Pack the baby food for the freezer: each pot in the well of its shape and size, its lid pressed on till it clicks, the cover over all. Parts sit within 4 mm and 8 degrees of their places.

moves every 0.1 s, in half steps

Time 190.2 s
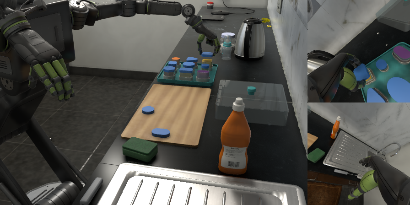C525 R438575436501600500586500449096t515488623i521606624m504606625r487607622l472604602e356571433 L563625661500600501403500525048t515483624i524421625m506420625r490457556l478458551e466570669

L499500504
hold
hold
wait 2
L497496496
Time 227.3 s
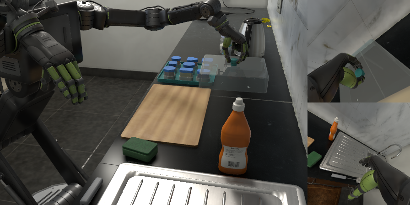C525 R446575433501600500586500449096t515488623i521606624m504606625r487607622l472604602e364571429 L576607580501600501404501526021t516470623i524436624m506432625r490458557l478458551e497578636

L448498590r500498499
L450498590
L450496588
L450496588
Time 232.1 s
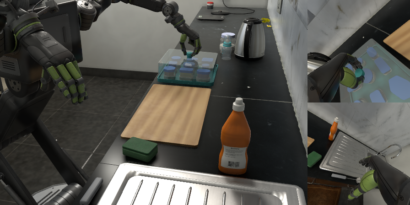C525 R446575433501600500586500449096t515488623i521606624m504606625r487607622l472604602e364571429 L540621646497600500404497529021t516470624i524436624m506432625r490457556l478458551e449554677

L505500503
L506498503
L504500501
L500504498502500498500
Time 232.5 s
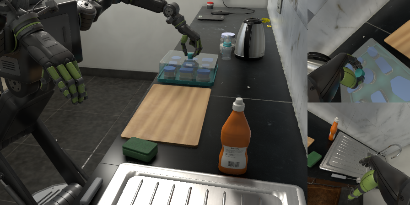C525 R446575433501600500586500449096t515488623i521606624m504606625r487607622l472604602e364571429 L541622647497600500404497529021t516470624i524436624m506432625r490457556l478458551e450554677

L495508497
L494508499502500498500
L494506499503500495500
L494506497503500495500
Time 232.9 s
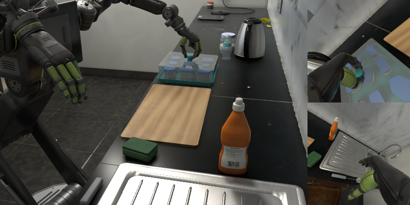C525 R446575433501600500586500449096t515488623i521606624m504606625r487607622l472604602e364571429 L540624647499600502404499529021t516470624i524436624m506432625r490457556l478458551e450554677

L493506495503500495500
L494502497
hold
hold
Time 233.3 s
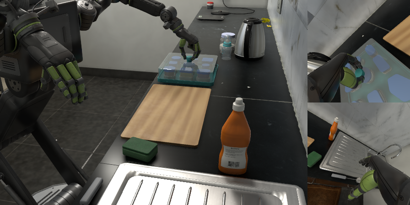C525 R446575433501600500586500449096t515488623i521606624m504606625r487607622l472604602e364571429 L540626646501600503404500529022t516471624i524436624m506432625r490457556l478458551e449553677

hold
Lt500482494i498507498m500511496
Lt500498500i500501500m500501500
Lt500502500i500498500m500498500
Lt500503500i500496500m500496500
Lt500507500i500494500m500494500r500501502l500501501
Lt500507500i500493501r500503503l500502504
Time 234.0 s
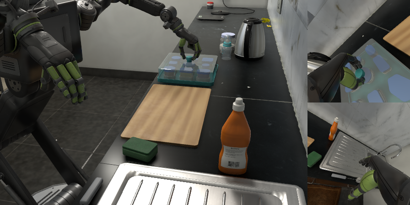C525 R446575433501600500586500449096t515488623i521606624m504606625r487607622l472604602e364571429 L540625646501600503404500529033t516477624i524430625m506426626r490458557l478459551e449553677

Lt500505501i500496501m500499500r500502507l501503504
Lt499501500l501501505
L500486498i499500500m500502500r500500503
L500456498r500500502l500500503
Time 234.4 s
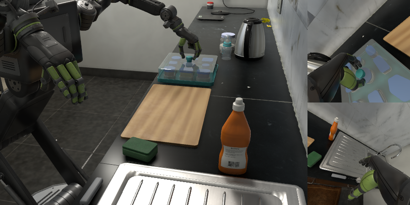C525 R446575433501600500586500449096t515488623i521606624m504606625r487607622l472604602e364571429 L540623646501600503404500529037t515479624i524427625m506427626r490459563l478460557e449553677

L496432499t500511500i500489500m500490500r500500502
L487426496t500517500i500483500m500484500r500500502l500500502
L477430491r500500502
L464438485e466488505
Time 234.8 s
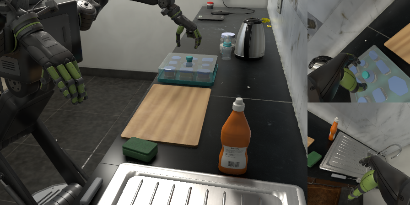C525 R446575433501600500586500449096t515488623i521606624m504606625r487607622l472604602e364571429 L536609645501600503404500529068t515494624i524411625m506412626r490459566l478461559e444550678

L457450484e462490505
L457464484
L462474485
L468480486
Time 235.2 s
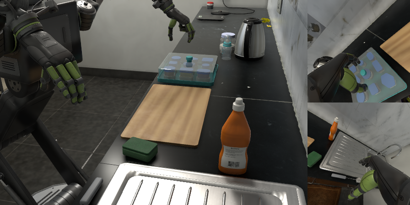C525 R446575433501600500586500449096t515488623i521606624m504606625r487607622l472604602e364571429 L528602642501600504404500529070t515496624i524411625m506411626r490459566l478461559e437548679

L476486489
hold
hold
L500498500
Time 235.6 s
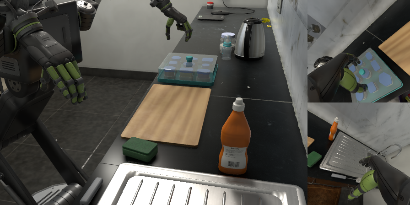C525 R446575433501600500586500449096t515488623i521606624m504606625r487607622l472604602e364571429 L526601641501600503404500529070t515496624i524411625m506411626r490459566l478461559e434547679

hold
hold
hold
hold
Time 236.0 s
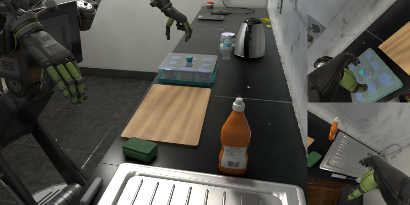C525 R446575433501600500586500449096t515488623i521606624m504606625r487607622l472604602e364571429 L526600641501600503404500529070t515496624i524411625m506411626r490459566l478461559e434547679

hold
hold
hold
hold
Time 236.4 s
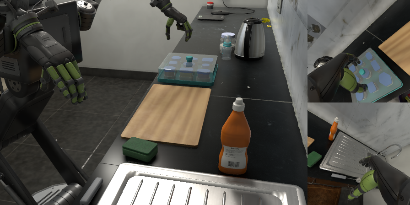C525 R446575433501600500586500449096t515488623i521606624m504606625r487607622l472604602e364571429 L525600641501600503404500529070t515496624i524411625m506411626r490459566l478461559e434547679

done
